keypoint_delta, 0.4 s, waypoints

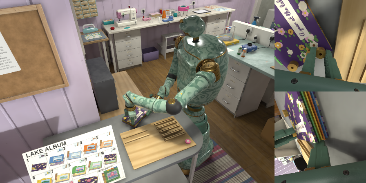R 19 916 971, -62 54 -56, 40 84 37, 0. L -91 891 880, 1 100 0, 21 0 -98, 19. Base. Camera 936, -4 59 81, 100 7 0

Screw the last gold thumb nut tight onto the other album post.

R500500500 L500500499480501523520500480 B500500500
